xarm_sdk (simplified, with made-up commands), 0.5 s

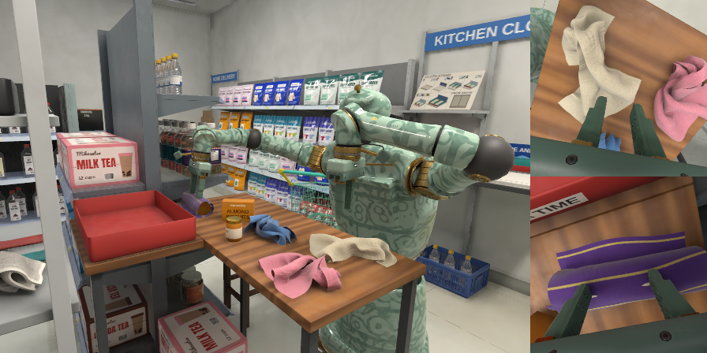R 652 -391 70, 17 -1 -99, -6 -100 0, 70. L 499 192 143, 0 0 -100, 98 22 0, 30. Base. Camera 1109 714 374, -56 -80 -20, -82 57 2
right.set_servo_cartesian([651.8, -391.0, 69.7, 179.9, -9.8, -3.6])
right.set_gripper_position(540)
left.set_servo_cartesian([498.5, 192.5, 143.2, 179.8, -0.1, 102.5])
left.set_gripper_position(230)
base.move(0.0, 0.0, 0.0)

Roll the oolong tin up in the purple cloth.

right.set_servo_cartesian([673.8, -392.9, 67.0, 179.9, -10.0, -3.6])
left.set_servo_cartesian([498.8, 192.5, 143.1, 179.8, 0.0, 102.5])
base.move(0.1, 0.0, 0.0)
